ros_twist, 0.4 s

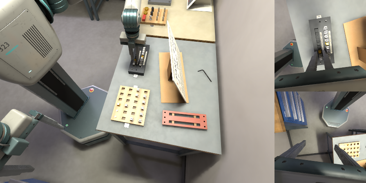R 393 -260 1074, 0 0 -100, 0 100 0, 128. L 403 326 868, 0 0 -100, 97 26 0, 22. Base. Camera 701 -162 1540, -24 38 -89, 89 44 -5

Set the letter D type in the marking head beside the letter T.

right_twist: {linear: {x: 0.001, y: -0.001, z: -0.001}, angular: {x: 0.00, y: 0.00, z: 0.00}}
right_gripper: {position: 0.128}
left_twist: {linear: {x: 0.120, y: -0.176, z: -0.002}, angular: {x: 0.00, y: 0.00, z: 0.00}}
left_gripper: {position: 0.022}
cmd_vel: {linear: {x: 0.000, y: 0.000}, angular: {z: 0.000}}
